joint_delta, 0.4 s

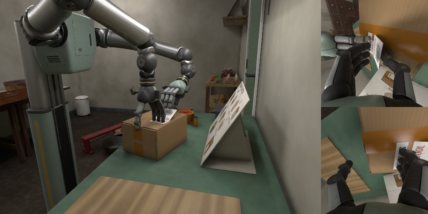R joints 109 42 -126 110 -65 5 92, 490 -257 153, -1 -3 -100, 48 88 -3, 113, tips 0 -65 145, 23 64 146, 0 66 146, -23 65 146. L joints 81 5 -97 50 -59 46 25, 556 -125 178, -38 -69 -62, 29 55 -78, 22, tips 0 21 146, 23 -18 146, 0 -19 147, -23 -19 146. Torso joints 783. Base. Camera 643 -1034 427, -13 96 -26, 99 13 -3

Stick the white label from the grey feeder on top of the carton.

R497492497495494502502496t500500500i500498500m500496501r500496501 L508512488490496517486498t500497499i500500500m500499500r500500499 B500500500
